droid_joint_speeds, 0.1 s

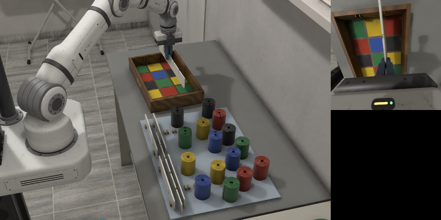R joints -43 58 62 0 60 130, 569 479 894, 0 0 -100, 100 6 0, 3. Torso joints 521. Base. Camera 178 -1071 1804, 19 78 -60, 97 -24 -1

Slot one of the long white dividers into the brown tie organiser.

[0.02, 0.02, 0.07, 0.00, -0.09, -0.03, 1.00, 0.000, 0.000, 0.000, 0.00]
